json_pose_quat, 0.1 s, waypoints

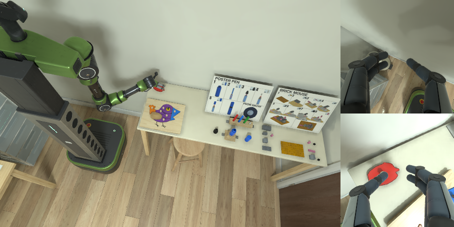R 390 -548 831, 40 -48 -78, -45 -85 29, 40, tips 0 -29 146, 12 27 147, -12 28 147. L 408 410 871, 48 43 -77, 36 -89 -27, 39, tips 0 29 145, 12 -27 146, -12 -27 146. Base. Camera -540 -765 2176, 46 6 -88, 20 -98 4
{"right": {"position": [0.390, -0.548, 0.831], "rotation": [0.206, 0.926, -0.183, 0.257], "gripper": 0.040, "thumb": [0.000, -0.029, 0.146], "index": [0.012, 0.027, 0.147], "middle": [-0.012, 0.028, 0.147]}, "left": {"position": [0.408, 0.410, 0.871], "rotation": [0.189, -0.930, -0.138, -0.284], "gripper": 0.039, "thumb": [0.000, 0.029, 0.145], "index": [0.012, -0.027, 0.146], "middle": [-0.012, -0.027, 0.146]}, "base": [0.000, 0.000, 0.000]}

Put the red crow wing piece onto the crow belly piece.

{"right": {"position": [0.414, -0.527, 0.818], "rotation": [0.195, 0.928, -0.168, 0.269], "gripper": 0.039, "thumb": [0.000, -0.030, 0.146], "index": [0.012, 0.028, 0.147], "middle": [-0.012, 0.029, 0.147]}, "left": {"position": [0.408, 0.409, 0.871], "rotation": [0.187, -0.930, -0.138, -0.284]}, "base": [0.001, 0.001, 0.000]}
